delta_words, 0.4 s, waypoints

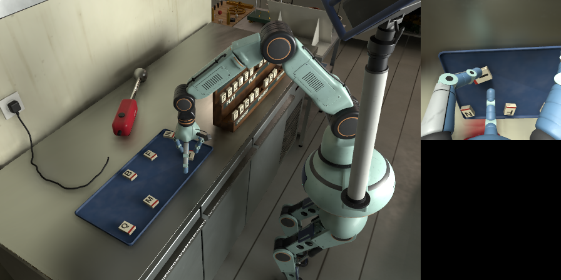R -92 919 970, 1 100 0, -89 1 -45, 99, tips 0 -27 147, 98 57 126, -29 17 147. Base. Camera 971, -1 66 75, 100 1 0

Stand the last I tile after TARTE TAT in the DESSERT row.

R right 1 down 31 cw 1 close 1i500500500m500500500
